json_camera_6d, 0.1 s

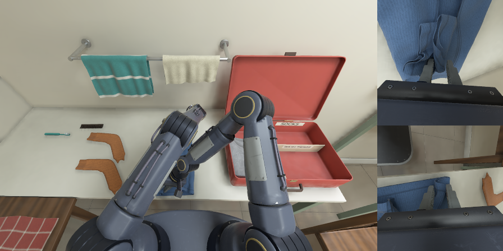R -122 294 726, -54 66 52, -83 -31 -46, 24. L -60 17 940, -46 35 82, -89 -24 -39, 26. Base. Head 0 50. Camera 776, 0 -64 -77
{"right": {"position": [-0.122, 0.294, 0.726], "rotation": [0.143, 0.684, -0.716, -0.830, -0.312, -0.463], "gripper": 0.024}, "left": {"position": [-0.060, 0.017, 0.940], "rotation": [-0.066, 0.905, -0.420, -0.888, -0.245, -0.389], "gripper": 0.026}, "base": [0.000, 0.000, 0.000], "head": [0.000, 0.874]}

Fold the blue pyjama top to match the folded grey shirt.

{"right": {"position": [-0.117, 0.294, 0.726], "rotation": [0.143, 0.684, -0.716, -0.829, -0.312, -0.463], "gripper": 0.024}, "left": {"position": [-0.051, 0.017, 0.940], "rotation": [-0.066, 0.905, -0.420, -0.888, -0.245, -0.389], "gripper": 0.026}, "base": [0.000, 0.000, 0.000], "head": [-0.003, 0.872]}
